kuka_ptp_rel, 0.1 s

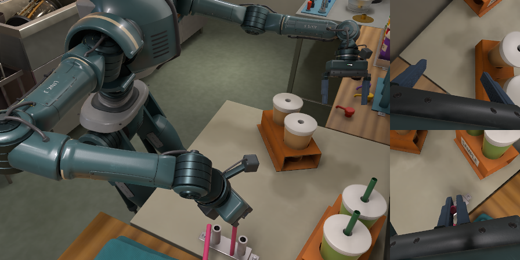R joints 71 94 -80 108 -68 54 -45, 420 -402 951, 38 43 -82, 75 -66 1, 8. L joints 72 15 -53 40 -95 78 -60, 660 102 936, 13 -56 -82, -97 -23 1, 110. Torso joints 389. Base. Camera 446 -857 1531, -21 75 -63, 96 27 0

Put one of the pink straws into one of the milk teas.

R: PTP_REL {A1 0.53, A2 0.43, A3 0.93, A4 0.39, A5 0.12, A6 1.23, A7 0.58}
R: GRIP(8.3)
L: PTP_REL {A1 -0.03, A2 0.06, A3 0.01, A4 0.13, A5 0.00, A6 0.00, A7 0.05}
